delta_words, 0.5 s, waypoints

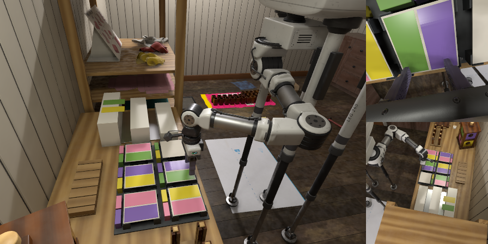R 49 606 610, 1 100 -5, -20 6 98, 62. Base. Camera 659, 2 55 83, 100 -4 0

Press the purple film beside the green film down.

R left 30 down 8 near 10 tipaway 0 B500500500
